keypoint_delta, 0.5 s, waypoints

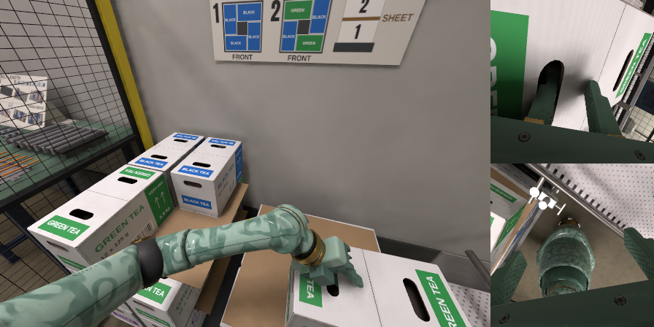R 474 254 -73, -1 100 0, 54 0 -84, 110. L 227 443 200, 73 66 -17, 63 -75 -20, 31. Base. Head 17 33. Camera 996, 0 55 84, 100 0 0

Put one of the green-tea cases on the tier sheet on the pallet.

R499500499500499501500499501 L511515491498498493506493492 B500500500 E499499
